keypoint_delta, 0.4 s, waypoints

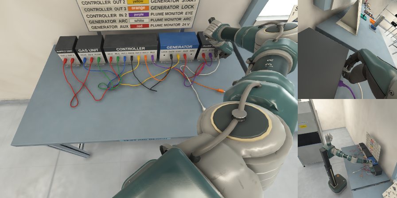R 410 582 627, 5 99 15, 100 -5 0, 7, tips 14 35 124, 23 58 125, 6 55 125, -10 43 56, -22 42 51. Base. Head -37 60. Camera 1440, 0 87 49, 100 0 0

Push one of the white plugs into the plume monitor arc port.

R499500505506499501492500501t503520493i498489496m500491496r500499500l501499501 B500500501 E500500
